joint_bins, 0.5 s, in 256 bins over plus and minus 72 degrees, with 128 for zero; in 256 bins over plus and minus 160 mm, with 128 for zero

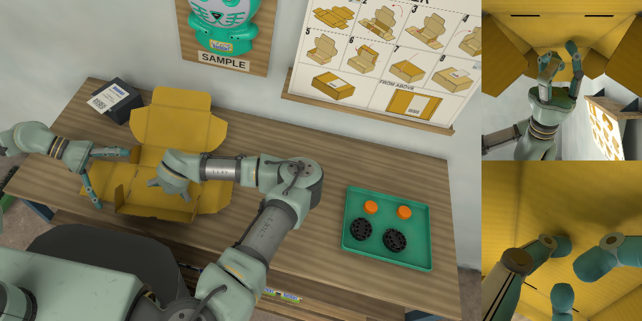R joints 79 27 -100 119 -148 82 83, 449 -20 17, 29 26 -92, -95 16 -25, 10, tips 0 2 145, 16 10 108, -16 10 108. L joints 52 59 -70 110 -74 50 44, 427 121 70, 5 -87 -49, 85 30 -44, 142, tips 0 109 127, 95 -55 129, -95 -55 129. Torso joints 343. Base. Camera 13 -274 884, 54 7 -84, 19 -98 4

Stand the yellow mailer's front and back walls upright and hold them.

128 128 128 128 128 128 128 44 128 128 128 128 128 128 128 128 128 128 118 124 127 120 119 140 255 128 128 128 128 128 128 128 128 128 128 128 128 128
